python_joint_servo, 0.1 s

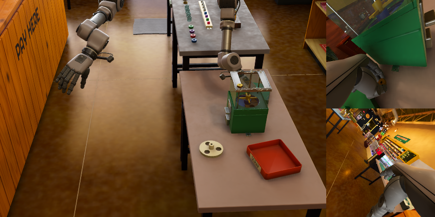R joints 25 6 67 156 37 -161, 685 -275 284, 31 -29 -90, 92 -15 37, 96, tips 15 -12 123, 26 105 124, 5 106 125, -16 106 122, -40 102 103. L joints -14 6 52 -56 -34 109, 259 400 17, -1 2 -100, -50 -87 -1, 15, tips 14 -32 124, 22 -61 125, 5 -62 125, -12 -43 56, -28 -40 51. Torso joints 672. Base. Camera 1967 384 1179, -79 -18 -58, -22 98 -1
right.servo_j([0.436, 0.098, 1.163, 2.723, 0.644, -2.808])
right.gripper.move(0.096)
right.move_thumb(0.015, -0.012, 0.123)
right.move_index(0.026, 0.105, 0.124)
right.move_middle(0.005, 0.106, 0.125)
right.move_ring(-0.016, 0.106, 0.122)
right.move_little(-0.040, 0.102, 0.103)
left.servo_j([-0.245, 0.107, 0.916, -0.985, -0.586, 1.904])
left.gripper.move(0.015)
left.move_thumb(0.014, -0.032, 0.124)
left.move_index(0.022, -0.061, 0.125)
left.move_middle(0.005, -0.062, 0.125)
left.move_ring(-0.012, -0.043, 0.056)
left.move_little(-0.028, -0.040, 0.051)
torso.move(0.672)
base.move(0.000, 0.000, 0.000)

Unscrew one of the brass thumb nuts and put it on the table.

left.servo_j([-0.248, 0.107, 0.923, -0.980, -0.589, 1.897])
left.gripper.move(0.014)
left.move_thumb(0.015, -0.031, 0.124)
left.move_little(-0.028, -0.041, 0.051)
